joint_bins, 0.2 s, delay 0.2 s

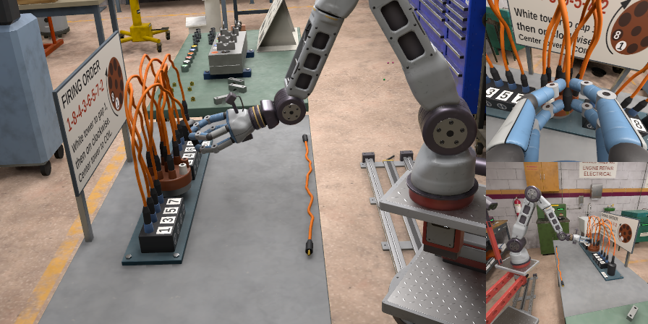R joints 64 22 135 -13 -50 84, 621 -537 168, 57 -77 -28, -76 -62 20, 3, tips 19 -8 148, 18 11 148, -18 13 146, -18 -12 146. Torso joints 307. Base. Camera 1684 408 773, -72 -54 -43, -57 82 -8

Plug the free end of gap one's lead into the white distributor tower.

126 138 122 125 110 137 0 128 128 128 128 128 128 128 128 128 128 128 128 128 128 128 128
